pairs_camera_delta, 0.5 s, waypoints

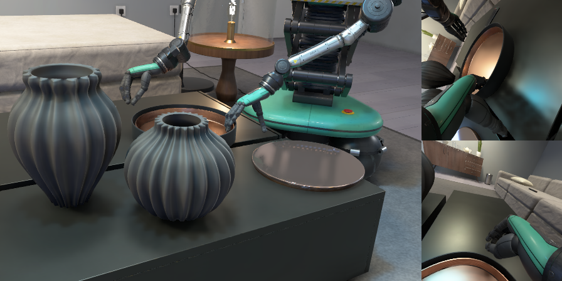R -245 -124 1453, -26 96 -5, -95 -27 -15, 1, tips 15 38 124, 21 54 126, 4 54 125, -12 54 122, -27 56 109. L 114 -39 1521, -4 99 12, 100 3 9, 96, tips 15 12 123, 21 -107 124, 4 -106 126, -12 -107 122, -28 -104 102. Camera 810, 5 -93 -37

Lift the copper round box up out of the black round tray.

R: position x=+6 y=+18 z=+13 grip=+35 thumb thumb_x=+0 thumb_y=-17 thumb_z=+0 index index_x=+0 index_y=+18 index_z=-1 middle middle_x=+0 middle_y=+18 middle_z=+0 ring ring_x=+0 ring_y=+19 ring_z=+0 little little_x=+0 little_y=+19 little_z=-1 | L: position x=-2 y=+1 z=+0 rotation rx=+0.0 ry=+0.1 rz=-0.1 thumb thumb_x=+0 thumb_y=+0 thumb_z=+0 index index_x=+0 index_y=+4 index_z=+2 middle middle_x=+0 middle_y=+0 middle_z=+0 ring ring_x=+0 ring_y=+1 ring_z=+0
